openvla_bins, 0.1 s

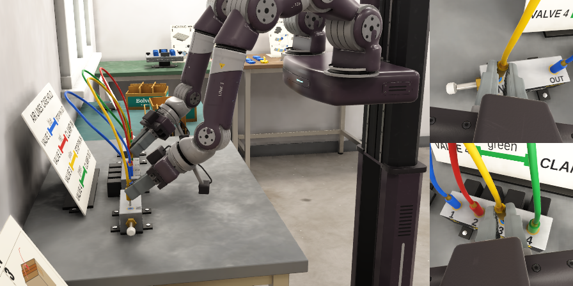R -225 19 1520, -65 70 -28, -57 -22 79, 13. L -179 105 1214, -78 54 31, 17 -30 94, 13. Base. Camera 532, -1 -96 -28

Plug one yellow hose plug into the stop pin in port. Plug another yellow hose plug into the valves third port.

129 129 128 128 128 128 0 128 130 128 128 128 128 0 128 128 128
